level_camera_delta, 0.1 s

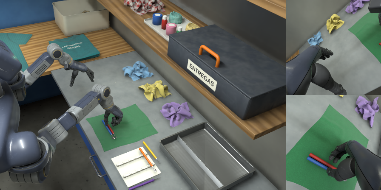R -127 1093 1152, -27 95 -14, 84 31 44, 19, tips 15 30 125, 24 64 125, 6 64 125, -10 40 66, -21 39 59. L -293 973 1343, 0 100 0, -90 0 -44, 96, tips 15 12 123, 21 -106 124, 4 -106 125, -13 -107 122, -28 -104 102. Base. Camera 1126, 2 62 79, 100 -4 0

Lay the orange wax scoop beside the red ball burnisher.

R511475487501500498499t500500500i500500500m500500500r500500500l500500500 L500500500500500500500
